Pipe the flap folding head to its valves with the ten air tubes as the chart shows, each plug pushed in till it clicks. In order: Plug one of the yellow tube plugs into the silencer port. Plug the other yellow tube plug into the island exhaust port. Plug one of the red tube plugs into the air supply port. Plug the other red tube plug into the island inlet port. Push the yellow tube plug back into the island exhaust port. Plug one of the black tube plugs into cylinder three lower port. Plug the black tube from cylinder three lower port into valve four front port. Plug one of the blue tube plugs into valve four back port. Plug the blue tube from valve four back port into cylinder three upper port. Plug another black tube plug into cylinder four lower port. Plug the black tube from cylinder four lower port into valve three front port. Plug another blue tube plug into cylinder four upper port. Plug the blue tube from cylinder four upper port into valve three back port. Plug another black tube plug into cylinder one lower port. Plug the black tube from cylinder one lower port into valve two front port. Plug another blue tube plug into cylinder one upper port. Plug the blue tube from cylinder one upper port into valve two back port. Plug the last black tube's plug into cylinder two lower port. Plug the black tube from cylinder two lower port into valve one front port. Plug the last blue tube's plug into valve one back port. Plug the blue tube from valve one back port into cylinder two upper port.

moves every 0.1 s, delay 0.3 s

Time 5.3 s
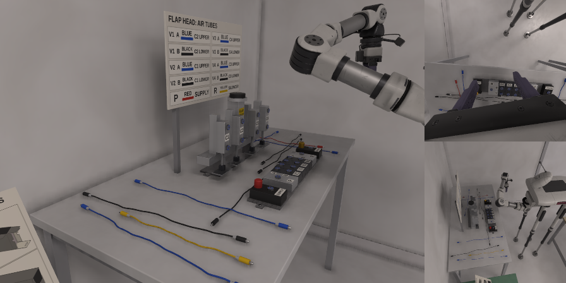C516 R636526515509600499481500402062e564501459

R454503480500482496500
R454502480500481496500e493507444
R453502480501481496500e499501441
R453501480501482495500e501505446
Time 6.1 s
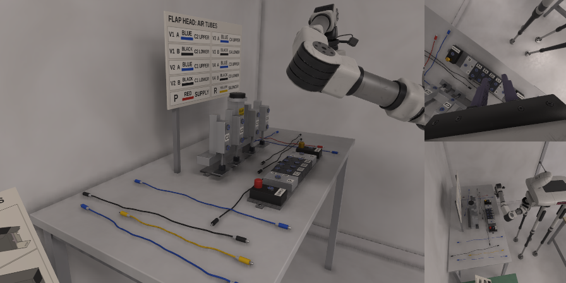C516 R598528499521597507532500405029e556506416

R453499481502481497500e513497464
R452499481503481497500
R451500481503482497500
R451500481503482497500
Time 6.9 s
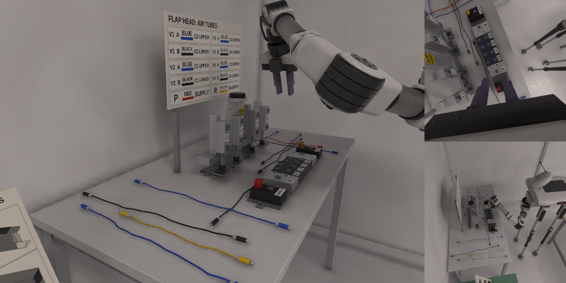C516 R554528481523593529579499439029e564512384

R451500481504482499500
R452501481504482499500
R452503481504481500500
R453507482505481500500
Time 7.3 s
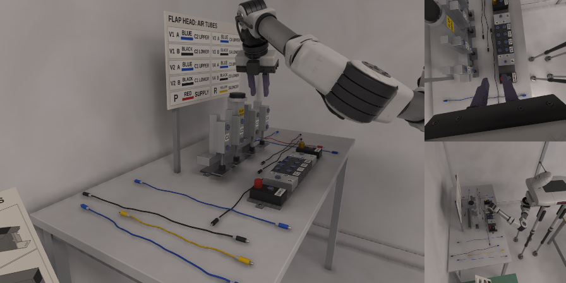C516 R535528474518591539592499460029e566515380

R455511483505481500500
R457516483504481500500
R459521484504482501500
R460526484505482501500
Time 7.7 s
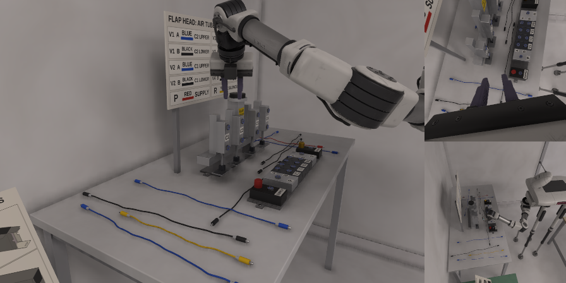C516 R512530465505587549600500490029e567518377

R462531485505481501500
R464534486505481502500
R465536487504481502500
R465537486504482502500
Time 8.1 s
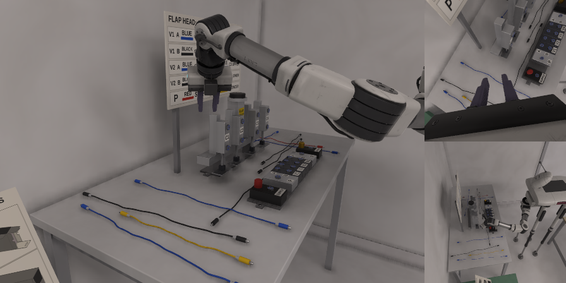C516 R496538459493584554599499514029e568523375

R465538486504482503500
R465538486504481503500
R465538486504481503500
R465537486504481504500
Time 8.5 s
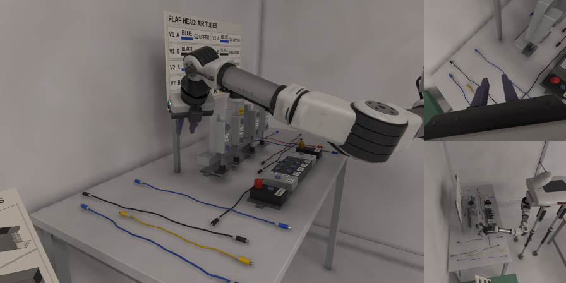C516 R479555452474579555590499544029e569534373

R465537486504482504500
R465538486503482504500
R467537486503481504500
R470536488503482504500
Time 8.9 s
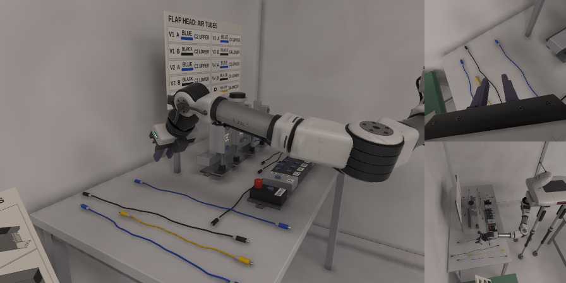C516 R463572445455575549574500567029e569542374

R476535494502488503500
R482534500500495502500
R489529503
R494521504
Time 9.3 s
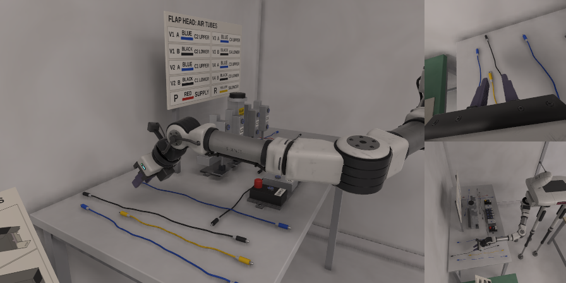C516 R450587439440570539554499584029e567549379

R497512503
hold
hold
hold
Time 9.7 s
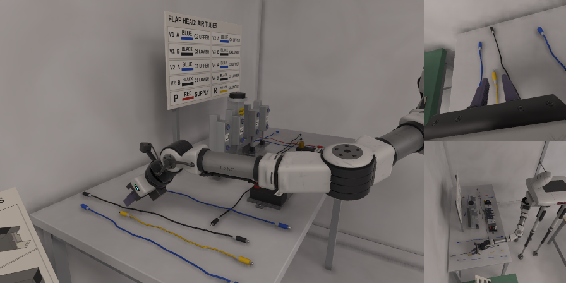C516 R445599440439570538553500585029e565553384

hold
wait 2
R492506502500499500490
R484513504
R485519505
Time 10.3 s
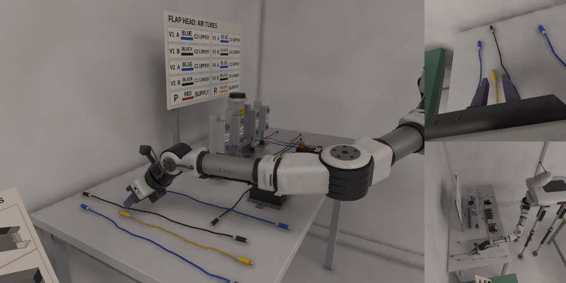C516 R445599440439569538553500585029e565553384

R491520503
R496517501
R498512500
R500506500
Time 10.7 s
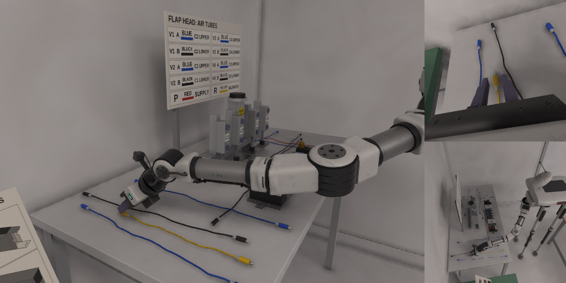C516 R439606441439570537552500585019e562556392

R500502500
hold
hold
hold
R500501500500500499481
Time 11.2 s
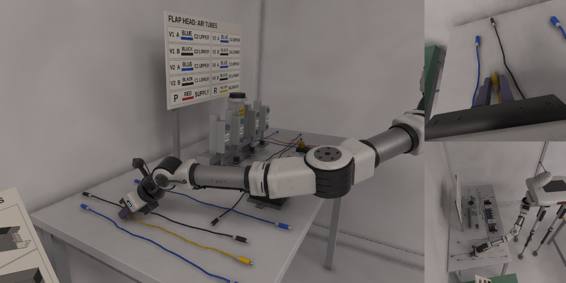C516 R439609441438569537552500585019e561557394

hold
hold
hold
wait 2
R500499501
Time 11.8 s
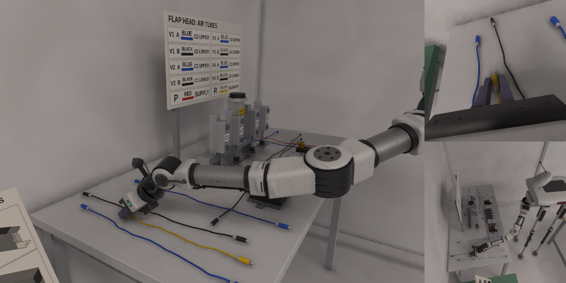C516 R439609441439570537552500586015e561557394

R500490501
R500477500
R500461500
R500454500
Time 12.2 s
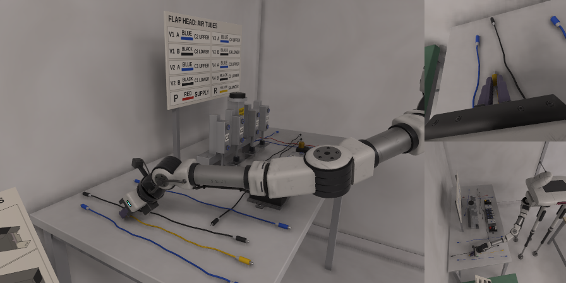C516 R439609442439570537552500585011e561557394

R500469500
hold
R499499500
hold
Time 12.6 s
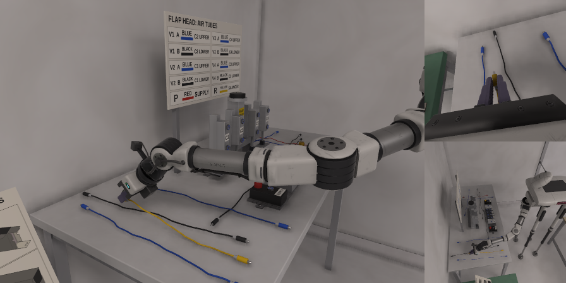C516 R439592442439570537552500586011e561549390

hold
hold
R510492497501504501500
R522483495502509503500
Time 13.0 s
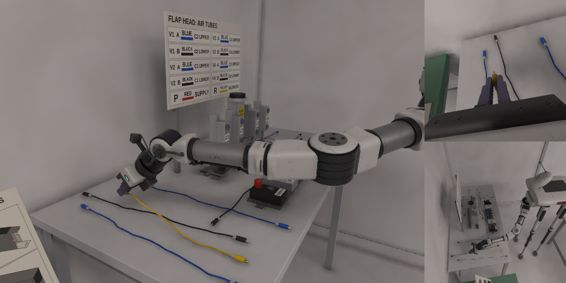C516 R439591442439570537552500585011e561548390

R532474491503513503500
R539470490503516503500
R542467490503517504500
R543467490504517503500
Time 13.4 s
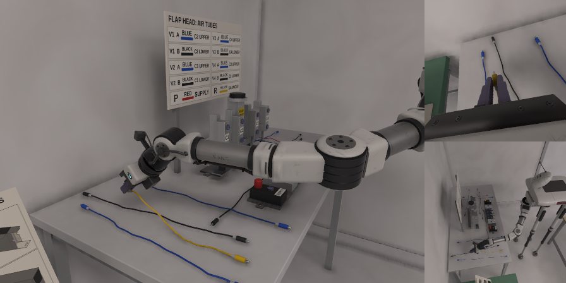C516 R443588441440568542557500582011e564549384

R543466490504518503500
R543467490504518503500
R543467490505518502500
R543466490505518502500
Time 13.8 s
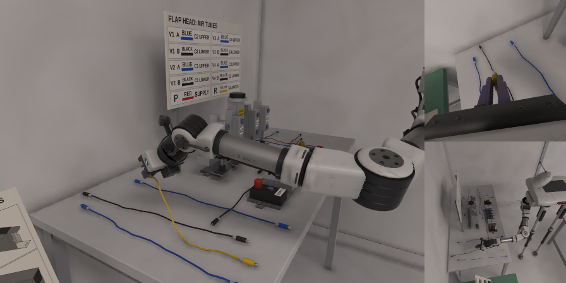C516 R463573435449562560576500565011e577551365

R543465492505518502500
R543463495505518502500
R542462498505518501500
R541461499505518501500
